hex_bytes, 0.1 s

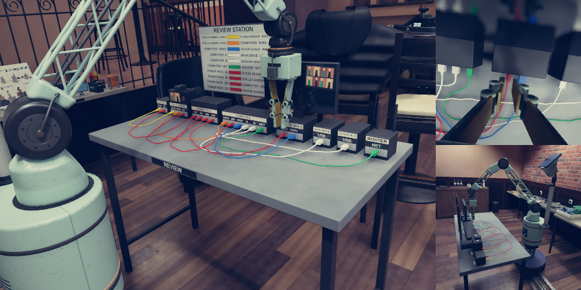R 204 384 1206, -1 100 0, 73 0 -68, 19. Base. Camera 466, -3 36 93, 100 8 0

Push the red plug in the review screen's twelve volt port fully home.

81980684A7FB8197FFE45800800800
